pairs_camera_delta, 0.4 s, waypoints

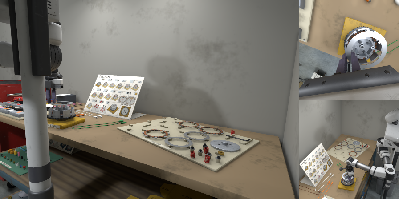R -526 11 1011, -4 99 14, 99 2 15, 13. Base. Camera 299, 4 -99 -14

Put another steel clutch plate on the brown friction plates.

position x=-1 y=+14 z=+2 rotation rx=+0.0 ry=+0.0 rz=-0.1 grip=-7 | base forward=+0 left=+0 turn_left=+0.0
